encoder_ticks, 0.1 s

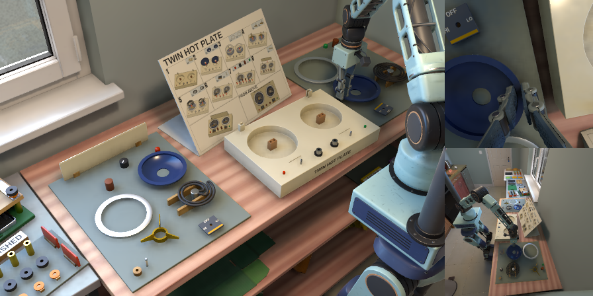R joints 32 50 -1 88 2 42 -33, 500 -299 45, 0 0 -100, 1 100 0, 11. Torso joints 439. Base. Camera -361 915 1085, 58 -47 -67, -64 -77 -1
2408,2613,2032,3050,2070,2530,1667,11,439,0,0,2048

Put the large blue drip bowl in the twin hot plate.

2408,2611,2032,3050,2070,2532,1667,0,439,0,0,2048
